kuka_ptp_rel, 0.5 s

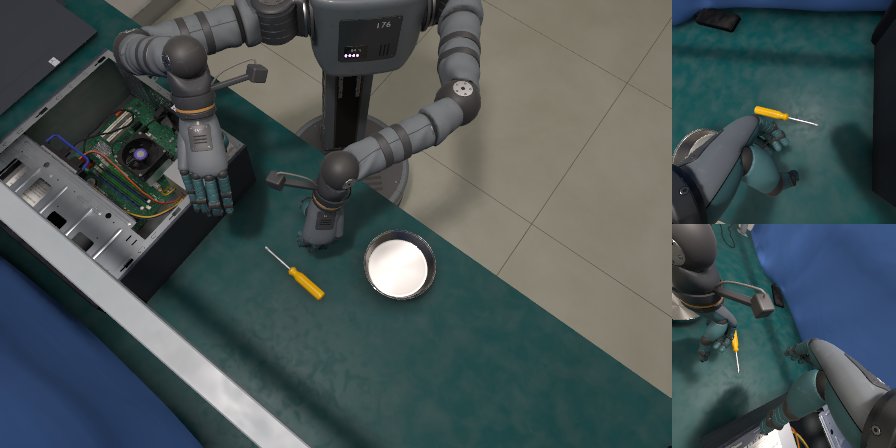R joints 96 76 -54 113 -94 98 -146, 403 -305 238, 0 0 -100, 100 0 0, 96, tips 15 -12 123, 21 106 124, 4 106 125, -13 107 122, -28 104 102. L joints 97 -9 -88 57 -88 79 -113, 442 -173 94, -48 -20 -86, -88 12 46, 40, tips 15 -20 124, 21 -74 125, 4 -74 125, -12 -74 122, -29 -77 109. Torso joints 564. Camera 807 -176 1034, -35 7 -93, 13 99 2

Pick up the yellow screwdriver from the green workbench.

R: PTP_REL {A1 0.03, A2 -0.02, A3 0.01, A4 0.04, A5 0.00, A6 0.04, A7 0.05}
L: PTP_REL {A1 -3.43, A2 -0.74, A3 -2.31, A4 -4.49, A5 -7.83, A6 -14.91, A7 -28.81}
L: GRIP(46.1)
